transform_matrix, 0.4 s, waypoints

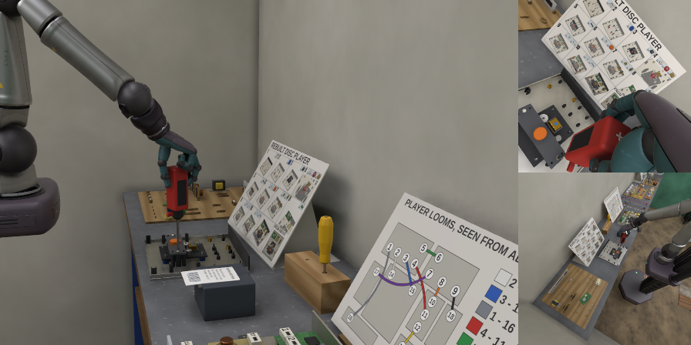R 442 -50 1048, -1 0 -100, 94 34 -1, 36, tips 12 20 124, 24 70 125, 5 72 125, -10 44 56, -22 41 51. Base. Camera 254 -1436 1368, 27 94 -21, 96 -27 1
matrix: -0.340 0.940 -0.005 0.442 0.940 0.340 -0.001 -0.050 0.001 -0.006 -1.000 1.048; gripper: 0.036; thumb: 0.012 0.020 0.124; index: 0.024 0.070 0.125; middle: 0.005 0.072 0.125; ring: -0.010 0.044 0.056; little: -0.022 0.041 0.051
base: 0.000 0.000 0.000

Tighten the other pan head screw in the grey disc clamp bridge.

matrix: -0.348 0.938 -0.014 0.441 0.938 0.348 0.004 -0.050 0.009 -0.012 -1.000 1.045; gripper: 0.021; thumb: 0.022 0.054 0.113; index: 0.022 0.055 0.121; middle: 0.005 0.056 0.119; ring: -0.011 0.044 0.055; little: -0.022 0.041 0.052
